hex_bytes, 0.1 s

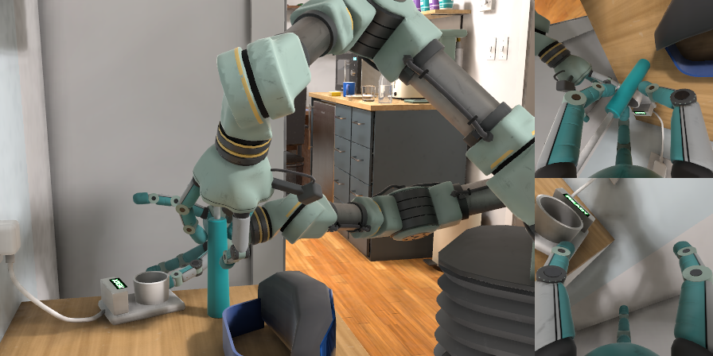R -172 286 867, -93 15 -34, -37 -29 88, 142, tips 0 -81 147, 71 41 147, -71 41 147. L -61 225 729, -21 85 49, 33 53 -78, 36, tips 0 32 147, 20 -11 147, -20 -12 147. Camera 330, 0 20 98, 100 0 0

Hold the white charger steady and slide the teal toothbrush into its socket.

800800800800800800000800800800800800800800800800800800800800800800E308008008007CF81B7F08308217F1
